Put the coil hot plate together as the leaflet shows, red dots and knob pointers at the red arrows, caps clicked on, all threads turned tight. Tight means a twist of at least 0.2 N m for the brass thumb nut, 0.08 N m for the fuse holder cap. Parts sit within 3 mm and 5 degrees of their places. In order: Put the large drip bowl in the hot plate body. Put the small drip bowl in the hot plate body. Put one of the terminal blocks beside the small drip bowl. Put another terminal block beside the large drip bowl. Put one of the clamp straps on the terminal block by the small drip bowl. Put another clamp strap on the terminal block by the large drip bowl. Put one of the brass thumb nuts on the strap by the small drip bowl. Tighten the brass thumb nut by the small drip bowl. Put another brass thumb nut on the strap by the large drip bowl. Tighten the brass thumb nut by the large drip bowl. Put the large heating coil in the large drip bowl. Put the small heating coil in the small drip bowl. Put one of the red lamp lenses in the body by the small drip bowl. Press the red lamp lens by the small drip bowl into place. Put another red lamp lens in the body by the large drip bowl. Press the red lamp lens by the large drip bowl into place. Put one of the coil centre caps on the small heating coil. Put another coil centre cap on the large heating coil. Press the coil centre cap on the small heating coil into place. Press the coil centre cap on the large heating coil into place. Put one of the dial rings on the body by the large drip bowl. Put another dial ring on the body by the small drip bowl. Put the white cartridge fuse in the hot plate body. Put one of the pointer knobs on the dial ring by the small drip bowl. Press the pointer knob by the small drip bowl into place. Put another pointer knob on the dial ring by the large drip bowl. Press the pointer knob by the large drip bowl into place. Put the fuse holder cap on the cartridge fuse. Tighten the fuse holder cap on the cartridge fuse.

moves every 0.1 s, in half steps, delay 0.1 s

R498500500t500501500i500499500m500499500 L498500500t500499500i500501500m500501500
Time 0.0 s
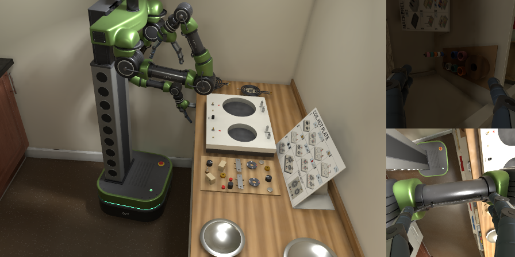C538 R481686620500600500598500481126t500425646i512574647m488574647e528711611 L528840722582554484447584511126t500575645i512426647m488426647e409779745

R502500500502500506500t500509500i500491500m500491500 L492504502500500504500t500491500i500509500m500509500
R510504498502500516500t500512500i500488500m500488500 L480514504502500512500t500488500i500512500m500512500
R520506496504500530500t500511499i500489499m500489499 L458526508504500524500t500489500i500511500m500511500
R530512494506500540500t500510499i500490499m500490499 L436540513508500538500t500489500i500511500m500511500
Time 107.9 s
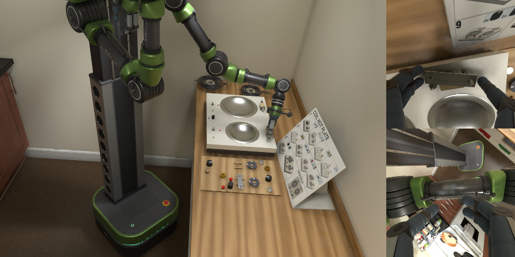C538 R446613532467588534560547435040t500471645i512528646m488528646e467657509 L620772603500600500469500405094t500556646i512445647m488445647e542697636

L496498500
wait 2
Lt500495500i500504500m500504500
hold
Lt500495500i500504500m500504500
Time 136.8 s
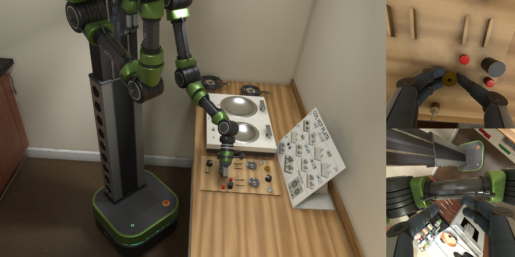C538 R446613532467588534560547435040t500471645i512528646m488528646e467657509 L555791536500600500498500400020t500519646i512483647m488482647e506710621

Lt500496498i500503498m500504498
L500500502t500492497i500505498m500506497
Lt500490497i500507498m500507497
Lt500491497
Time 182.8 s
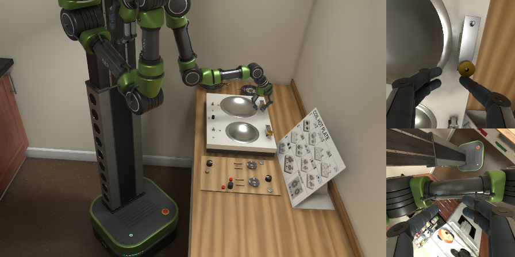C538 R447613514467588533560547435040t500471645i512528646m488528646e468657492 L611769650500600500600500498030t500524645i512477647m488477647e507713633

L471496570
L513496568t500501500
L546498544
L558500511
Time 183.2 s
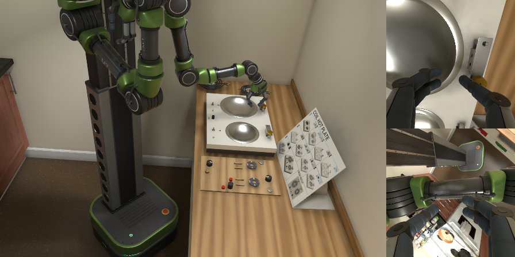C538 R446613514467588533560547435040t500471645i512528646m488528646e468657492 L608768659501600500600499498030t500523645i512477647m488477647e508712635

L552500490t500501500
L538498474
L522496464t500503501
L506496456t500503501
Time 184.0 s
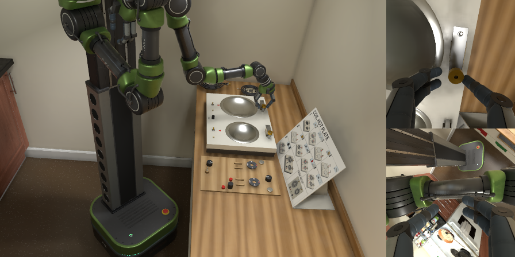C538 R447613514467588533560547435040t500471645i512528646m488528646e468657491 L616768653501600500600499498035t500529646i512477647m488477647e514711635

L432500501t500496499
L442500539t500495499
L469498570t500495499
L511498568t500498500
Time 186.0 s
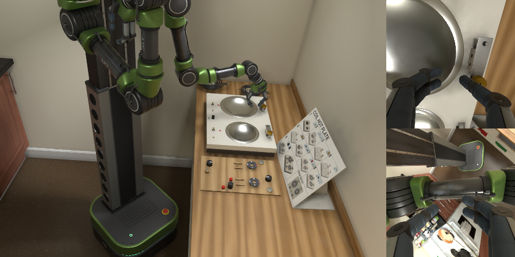C538 R446613514467588533560547435040t500471645i512528646m488528646e468657492 L607768658501600500600499498030t500524645i512477647m488477647e506713634

L552498490
L538498474t500503501
L522496462t500504501
L506498456t500504501
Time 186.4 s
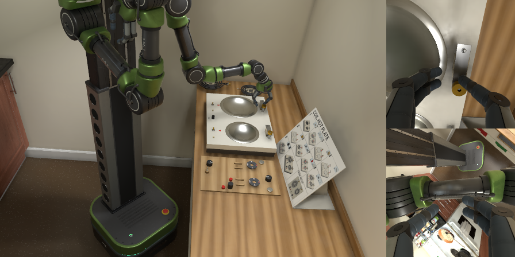C538 R447613515467588533560547435040t500471645i512528646m488528646e468657492 L616769659500600500600500498030t500524645i512477647m488477647e515711636

L492498454
L476498460t500499500
L466498466
L470498480t500497499
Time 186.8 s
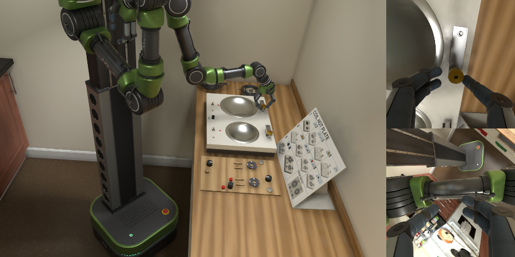C538 R447613514467588533560547435040t500471645i512528646m488528646e468657491 L616769652501600500600499498035t500528646i512477647m488477647e512712634

Lt500495499
hold
Lt500497499
hold
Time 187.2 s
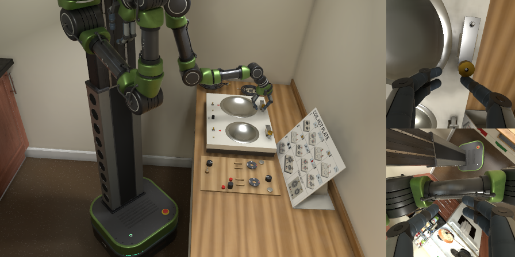C538 R447613514467588533560547435040t500471645i512528646m488528646e468657492 L613769650501600500600499498032t500525646i512477647m488477647e510712634

hold
L470498502t500498500
L448498510
L448500542
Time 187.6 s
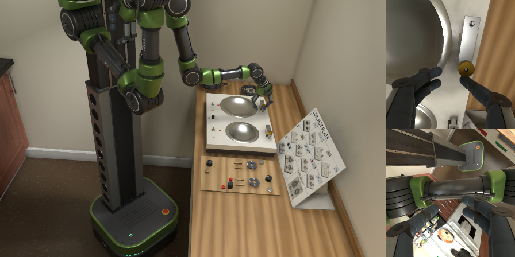C538 R447613514467588533560547435040t500471645i512528646m488528646e468657492 L613769650501600500600499498031t500525645i512477647m488477647e510712633

L473498570
L513498568t500501500
L546498544
L558500511
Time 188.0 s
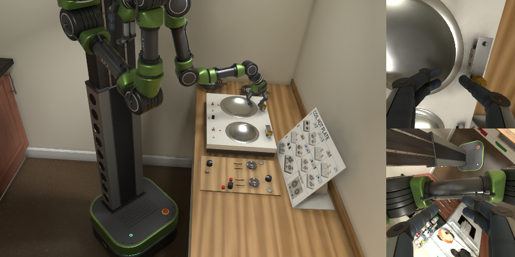C538 R446613514467588533560547435040t500471645i512528646m488528646e468657492 L608769659501600500600499498030t500523645i512477647m488477647e509712635

L552498490t500501500
L536498474
L522496464t500503501
L504498456
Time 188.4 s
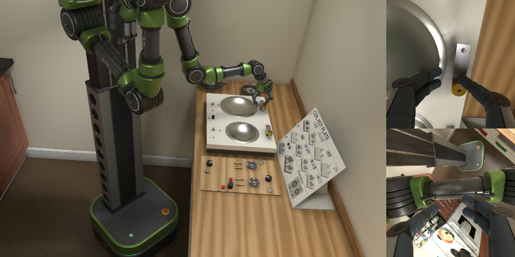C538 R447613515467588533560547435040t500471645i512528646m488528646e468657492 L616769659500600500600500498030t500523645i512477647m488477647e514711636

L492498456
L476498460
L462498468
L442500481t500496499
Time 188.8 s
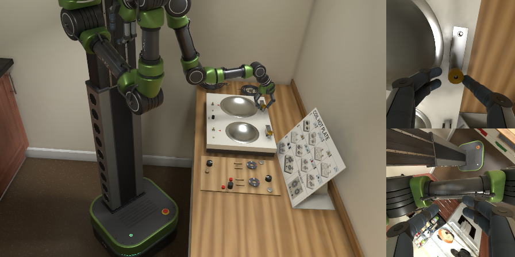C538 R447613514467588533560547435040t500471645i512528646m488528646e468657491 L617769653501600500600499498035t500528646i512477647m488477647e514711635

L432498501t500496499
L442500539t500495499
L469498570t500496499
L513498568t500499500
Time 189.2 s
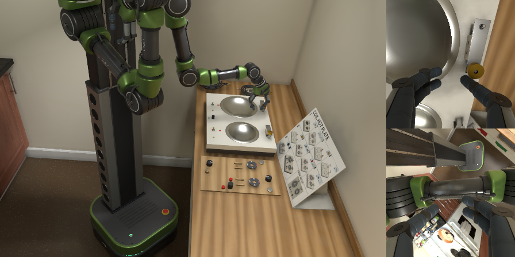C538 R447613514467588533560547435040t500471645i512528646m488528646e468657492 L608769652501600500600499497031t500525646i512477647m488477647e505713633

L546498544
L558500511t500501500
L552498490
L536498474
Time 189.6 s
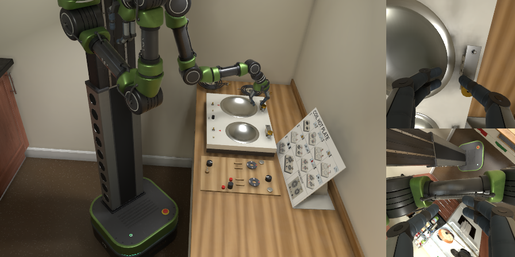C538 R447613515467588533560547435040t500471645i512528646m488528646e468657492 L612769660500600500600500498030t500523645i512477647m488477647e511712636

L520496464t500503501
L504498456
L490498456
L476498460
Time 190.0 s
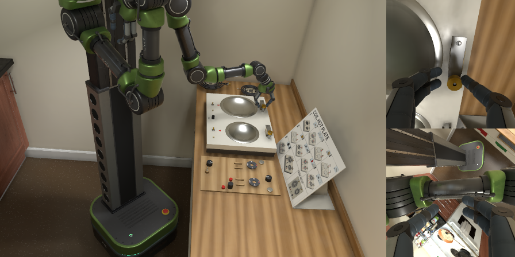C538 R447613515467588533560547435040t500471645i512528646m488528646e468657492 L617769656500600500600500498033t500527646i512477647m488477647e515711636

L462498468t500497499
L444500481t500496499
L432500501t500495499
L442500539
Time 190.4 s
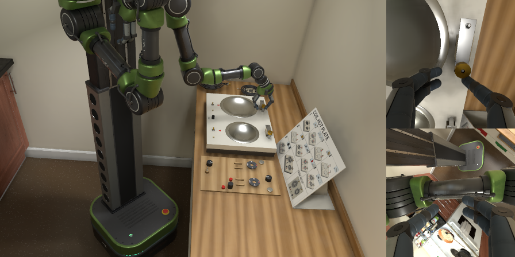C538 R447613514467588533560547435040t500471645i512528646m488528646e468657491 L613769650501600500600499498034t500528646i512477647m488477647e510712634

L469498572t500496499
L511498568t500499500
L544498544t500501500
L556500511
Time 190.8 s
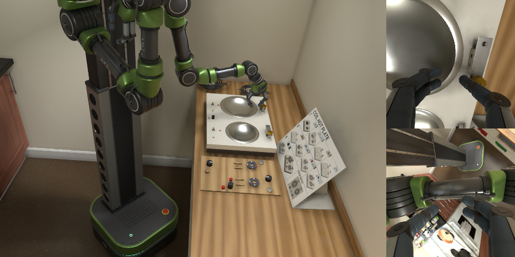C538 R446613514467588533560547435040t500471645i512528646m488528646e468657492 L607769658501600500600499498030t500523645i512477647m488477647e506713634

L552498490
L536498474
L522496464t500502501
L504496456t500502501
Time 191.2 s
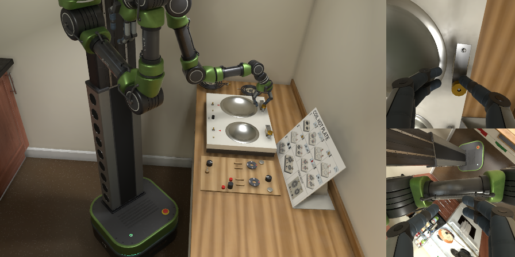C538 R447613515467588533560547435040t500471645i512528646m488528646e468657492 L616769659500600500600500498031t500524645i512477647m488477647e515711636

L492498456
L476498460
L466500468t500497499
L468500480t500496499
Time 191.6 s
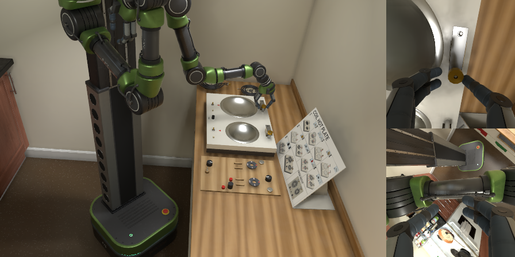C538 R447613514467588533560547435040t500471645i512528646m488528646e468657491 L617769653501600500600499498034t500528647i512477647m488477647e514711635

Lt500496499
Lt500496499
Lt500496499
L498498500
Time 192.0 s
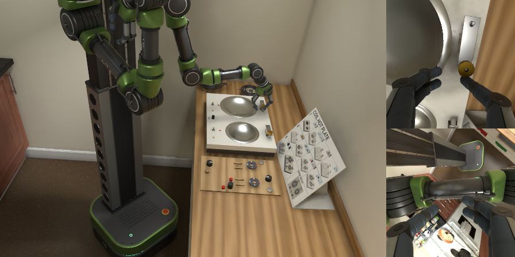C538 R447613514467588533560547435040t500471645i512528646m488528646e468657492 L613769650501600500600499498031t500525646i512477647m488477647e510712634

hold
L484498502
L458498504
L446498524t500501500
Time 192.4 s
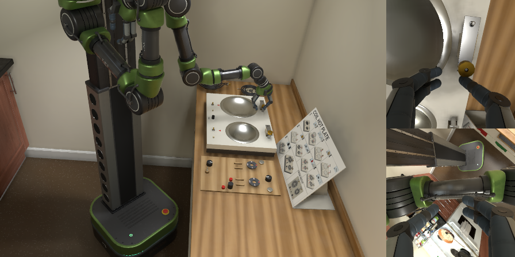C538 R447613514467588533560547435040t500471645i512528646m488528646e468657492 L612769650500600500600500498029t500523645i512477647m488477647e508713633

L457498558
L493496572
L533498558t500501500
L554498528
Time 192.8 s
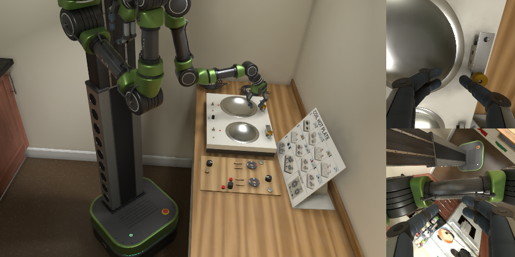C538 R446613514467588533560547435040t500471645i512528646m488528646e468657492 L606769657501600500600499498030t500524645i512477647m488477647e505713634

L556498499
L544498480
L530498468t500503501
L514498460
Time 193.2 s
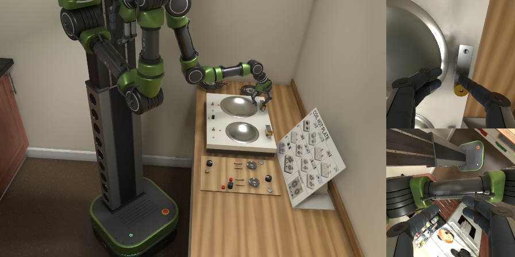C538 R447613515467588533560547435040t500471645i512528646m488528646e468657492 L615769660500600500600500498029t500522645i512477647m488477647e514711636

L498498454t500502501
L484498456
L470498462
L476500468t500497499
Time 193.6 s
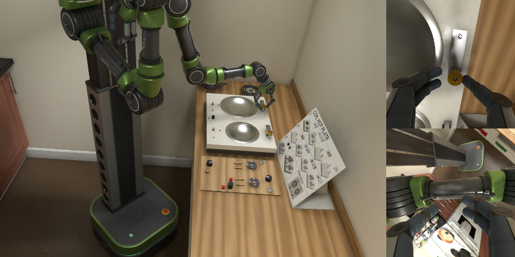C538 R447613514467588533560547435040t500471645i512528646m488528646e468657491 L616769653501600500600499498035t500529647i512477647m488477647e513711634

L496498474t500495499
L522498498
L538498534
L529498556
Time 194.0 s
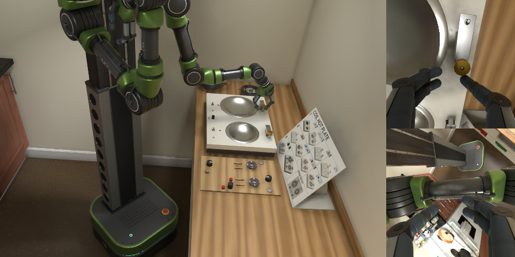C538 R446613514467588533560547435040t500471645i512528646m488528646e468657492 L616769650500600500600500498031t500524646i512477647m488477647e515711634

L500498552t500501500
L482498528
L480498496
L486496476
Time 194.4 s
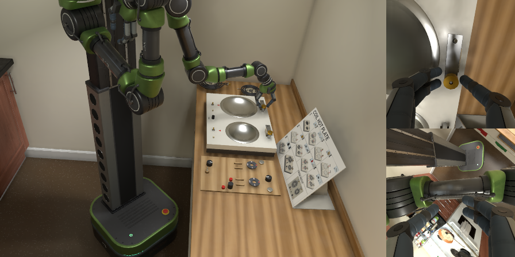C538 R447613515467588533560547435040t500471645i512528646m488528646e468657492 L618769657500600500600500498032t500525646i512477647m488477647e515711636

L486498466t500498500
L476498466
L466500472t500496499
L474500476t500494499
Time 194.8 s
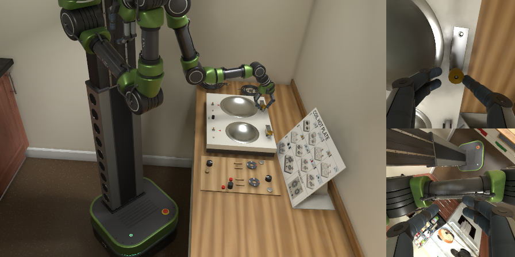C538 R447613514467588533560547435040t500471645i512528646m488528646e468657492 L616769652501600500600499498035t500529647i512477647m488477647e512712634

L500500480t500493498
L522498498t500493498
L536496526t500495498
L532498540t500501500
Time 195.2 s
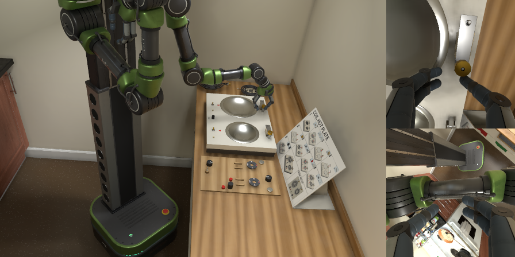C538 R446613514467588533560547435040t500471645i512528646m488528646e468657492 L616769650501600500600499498029t500522645i512477647m488477647e514711634

L520498536
Lt500503501
hold
hold
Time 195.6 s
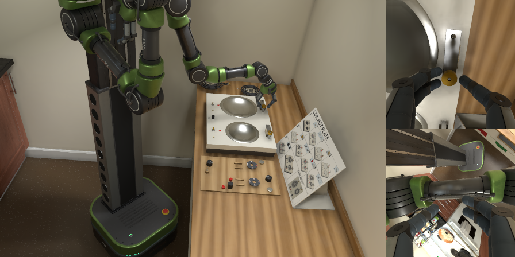C538 R447613514467588533560547435040t500471645i512528646m488528646e468657492 L620769655500600500600500498030t500524645i512477647m488477647e517710636

hold
hold
hold
Lt500495500i500505500m500505500
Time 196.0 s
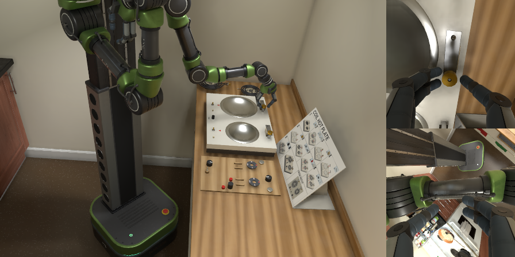C538 R447613514467588533560547435040t500471645i512528646m488528646e468657492 L619769655500600500600500498031t500525645i512477647m488477647e517710636

hold
Lt500495500i500505500m500505500
Lt500495500i500505500m500505500
Lt500495500i500505500m500501500
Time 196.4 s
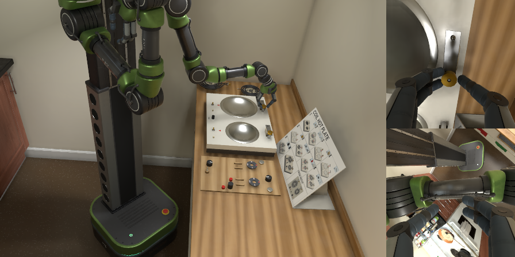C538 R447613514467588533560547435040t500471645i512528646m488528646e468657492 L620769655500600500600500498023t500520645i512481647m488481647e517710636

Lt500498500i500501500
Lt500487495i500510496m500511496
Lt500475487i500520491m500522491
Lt500475487i500521491
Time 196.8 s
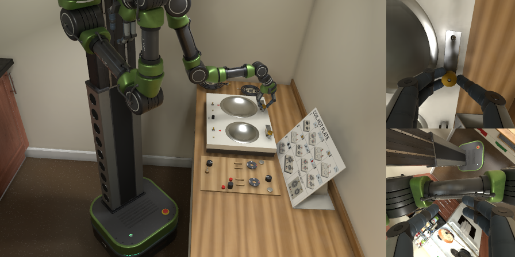C538 R447613514467588533560547435040t500471645i512528646m488528646e468657492 L620769655500600500600500498016t500516645i512484646m488483646e517710636

Lt500475487i500521491m500521491
L496496500500522500500m500522491
L496496498500560500500t500475487i500521491
L496496498500596500500t500474486i500522490m500523490
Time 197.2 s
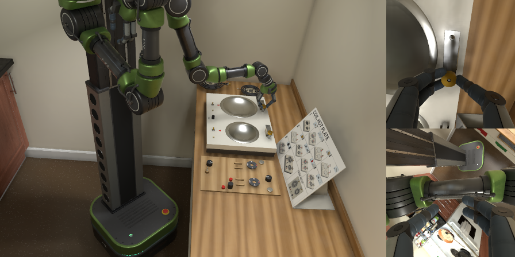C538 R447613514467588533560547435040t500471645i512528646m488528646e468657492 L620769655500600500599500488015t500516644i512485646m488484646e518710637

L496496498500620500500t500471484i500524489m500525489
L496496498500618498500t500468481i500527487m500527487
L496494500498602498500t500467480i500527486m500528486
L496494500498584498500
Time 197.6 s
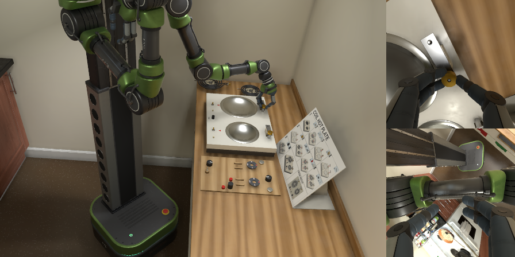C538 R447613514467588533560547435040t500471645i512528646m488528646e468657491 L620769655500600501579501438014t500516644i512485646m488484646e522708639

L496494500498572498500
L496494500500566500500
L496494500500564500500
L496494500500562500500
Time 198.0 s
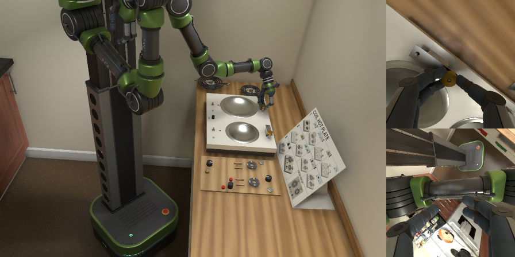C538 R447613514467588533560547435040t500471645i512528646m488528646e468657491 L619769654500600501548501412014t500516644i512485646m488484646e528705642

L496494500498562500500
L496494500498556500500
L498494502498544500500
L498494502500534500500
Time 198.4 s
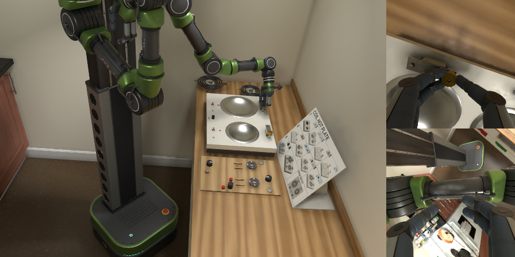C538 R447613514467588533560547435040t500471645i512528646m488528646e468657491 L619769654500600500518500402014t500516644i512485646m488484646e534702645

L498494502500526500500
L498494502500524500500
L498494502500522500500
L498494502500522498500
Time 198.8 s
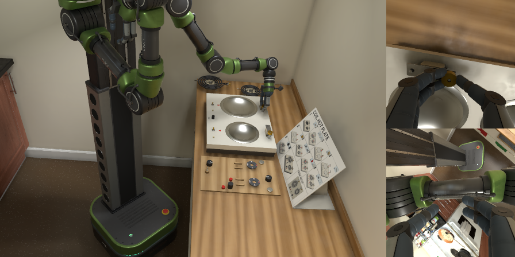C538 R447613514467588533560547435040t500471645i512528646m488528646e468657491 L619769654500600500503500400014t500516644i512485646m488484646e537699645

L496498500500496500500
hold
hold
hold
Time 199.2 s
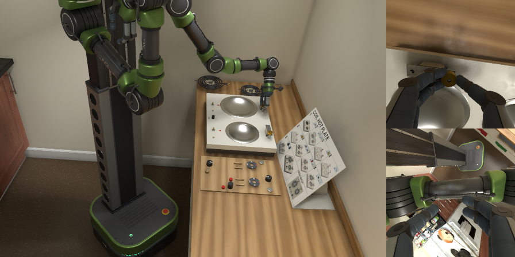C538 R447613514467588533560547435040t500471645i512528646m488528646e468657491 L619769654500600500503500400014t500516644i512485646m488484646e538699646

hold
Lt500478489i500518492m500519492
Lt500494498i500505499m500505499
Lt500501500i500499500m500499500
Lt500502500i500498500m500498500
Lt500503500i500497500m500497500
L498498500t500504500i500494500m500494500
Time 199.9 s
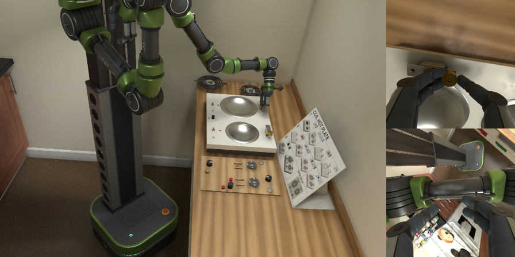C538 R447613514467588533560547435040t500471645i512528646m488528646e468657492 L619769654500600500504500400020t500519645i512483646m488482646e537699645

Lt500515500i500484500m500484500
Lt500516500i500478499m500478499
Li500478499m500479499
Lt500506500i500486499m500486499
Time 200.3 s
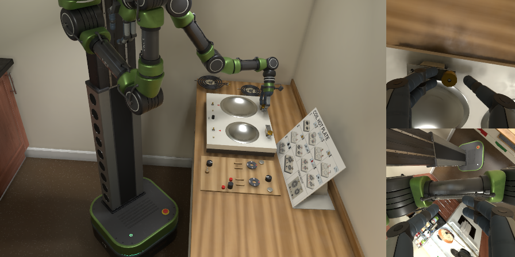C538 R447613514467588533560547435040t500471645i512528646m488528646e468657492 L619769654500600500504500400055t500535645i512463646m488462646e538699646

Li500499501m500499501
Li500505501m500505501
Li500506501m500506501
Li500504500m500505500
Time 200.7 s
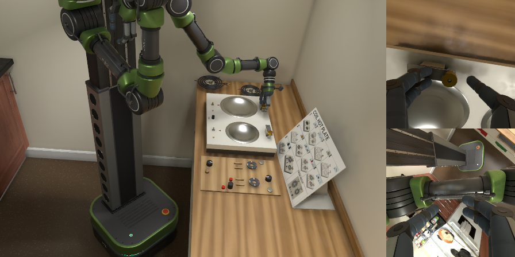C538 R447613514467588533560547435040t500471645i512528646m488528646e468657491 L619769654500600500504500400058t500537645i512462646m488462647e538699646

L496498500i500503500
L496494500m500503500
L494486502500504500500m500501500
L486468510500514500500
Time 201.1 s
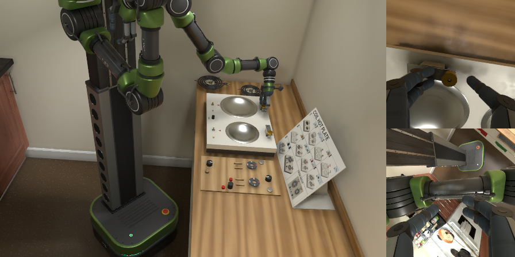C538 R447613514467588533560547435040t500471645i512528646m488528646e468657491 L619769654500600500504500400056t500537645i512464646m488465646e537699645

L474456524504530494500m500499500
L454462540516552478500i500499500
L438476553528572462500
L432490555542588452500
